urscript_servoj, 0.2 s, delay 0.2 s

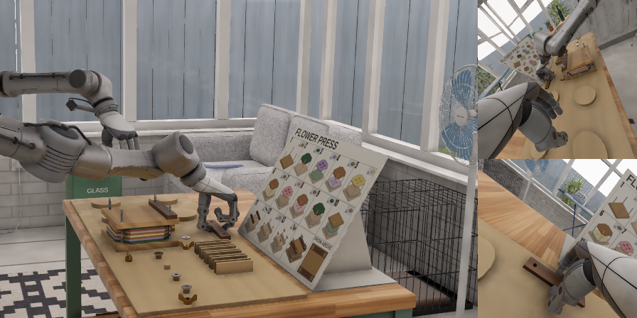R joints 70 -1 -62 31 29 -54 60, 846 31 13, 4 0 -100, 100 -4 4, 11, tips 16 30 122, 18 67 124, 7 47 80, -11 43 71. L joints 44 67 -40 99 95 -61 -28, 657 317 121, 0 0 -100, -51 86 0, 34, tips 14 -26 134, 25 -75 135, 6 -76 135, -11 -76 131. Torso joints 739. Base. Camera 274 -1629 526, 34 92 -19, 94 -34 3
servoj([1.2270, -0.0143, -1.0817, 0.5496, 0.5117, -0.9496, 1.0416]) # right
rq_move(227) # right
set_thumb([0.016, 0.030, 0.122]) # right
set_index([0.018, 0.067, 0.124]) # right
set_middle([0.007, 0.047, 0.080]) # right
set_ring([-0.011, 0.043, 0.071]) # right
servoj([0.7724, 1.1695, -0.6921, 1.7224, 1.6631, -1.0577, -0.4837]) # left
rq_move(172) # left
set_thumb([0.014, -0.026, 0.134]) # left
set_index([0.025, -0.075, 0.135]) # left
set_middle([0.006, -0.076, 0.135]) # left
set_ring([-0.011, -0.076, 0.131]) # left
set_torso([0.739])
set_base([0.000, 0.000, 0.0000])

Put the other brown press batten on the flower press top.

servoj([1.2390, 0.0569, -1.0760, 0.7129, 0.5222, -1.0602, 1.0652]) # right
rq_move(255) # right
set_thumb([0.017, 0.038, 0.120]) # right
set_index([0.020, 0.060, 0.120]) # right
set_middle([0.007, 0.047, 0.076]) # right
set_ring([-0.011, 0.043, 0.068]) # right
servoj([0.7720, 1.1717, -0.6911, 1.7258, 1.6634, -1.0577, -0.4815]) # left
set_thumb([0.015, -0.026, 0.134]) # left
set_index([0.025, -0.076, 0.135]) # left
set_middle([0.006, -0.076, 0.136]) # left
set_base([0.000, 0.000, 0.0001])
